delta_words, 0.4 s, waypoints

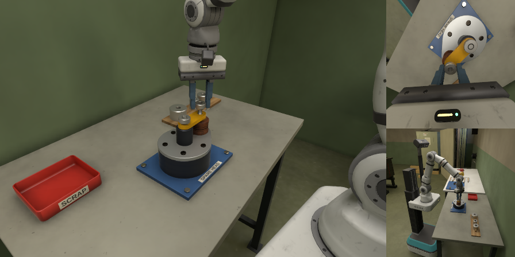R 24 264 571, 0 100 1, -98 0 -18, 29. Base. Camera 432, 1 52 86, 100 -2 0

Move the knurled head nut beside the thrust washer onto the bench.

R right 3 up 21 away 4 cw 7 close 5 B500500500
